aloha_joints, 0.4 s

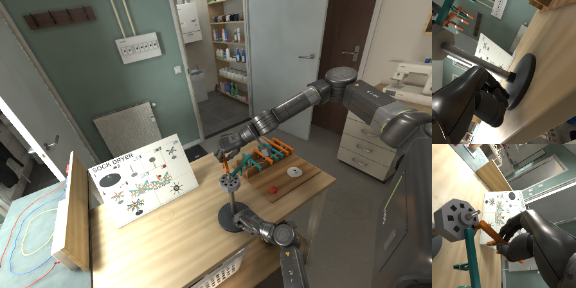R joints 106 45 -110 107 53 -39 32, 556 -130 262, 43 -10 -90, 65 73 23, 7, tips 15 37 124, 23 59 124, 6 58 124, -10 43 56, -22 42 51. L joints 14 6 -58 95 -51 -59 44, 459 -29 20, 63 23 -74, -75 41 -52, 0, tips 21 -44 80, 17 -51 125, 6 -43 75, -10 -40 66, -22 -38 60. Torso joints 384. Base. Camera 168 351 758, 55 -62 -56, -81 -57 -15
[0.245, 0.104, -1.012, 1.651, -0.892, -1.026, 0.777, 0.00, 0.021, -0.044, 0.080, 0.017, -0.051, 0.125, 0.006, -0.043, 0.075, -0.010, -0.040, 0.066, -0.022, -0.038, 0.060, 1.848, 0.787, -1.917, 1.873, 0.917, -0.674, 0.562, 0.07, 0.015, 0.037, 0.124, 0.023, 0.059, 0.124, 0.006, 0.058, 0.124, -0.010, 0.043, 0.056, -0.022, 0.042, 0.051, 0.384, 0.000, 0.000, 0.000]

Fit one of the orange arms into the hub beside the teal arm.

[0.243, 0.105, -1.013, 1.636, -0.884, -1.024, 0.780, 0.00, 0.021, -0.045, 0.080, 0.018, -0.048, 0.123, 0.006, -0.043, 0.076, -0.010, -0.040, 0.066, -0.022, -0.038, 0.060, 1.826, 0.796, -1.916, 1.882, 0.886, -0.671, 0.577, 0.00, 0.016, 0.053, 0.117, 0.022, 0.050, 0.121, 0.006, 0.050, 0.120, -0.010, 0.044, 0.055, -0.021, 0.041, 0.052, 0.384, 0.000, 0.000, 0.000]
